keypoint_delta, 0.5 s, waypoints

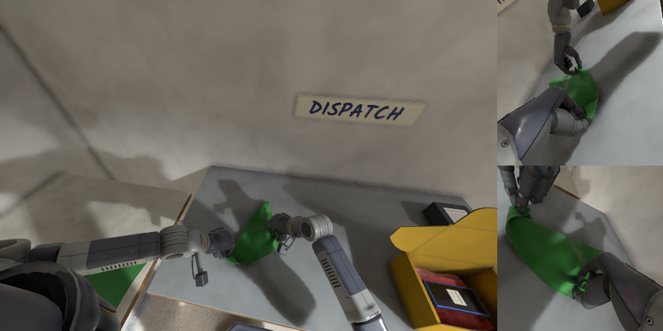R 105 673 332, 1 100 0, -64 1 76, 5, tips 16 32 123, 16 61 124, 6 43 72, -10 40 63, -21 39 57. L -79 648 254, 2 100 2, -85 3 -53, 0, tips 15 -38 125, 17 -53 126, 6 -45 63, -10 -43 56, -22 -42 51. Base. Head 10 42. Camera 687, 0 67 74, 100 0 0

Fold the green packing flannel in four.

R500502500497500503503500497t500509499i500493498m500500495r500500495l500501496 L500500500t502484494i502515494m500500500r501500500l500500500 B500500500
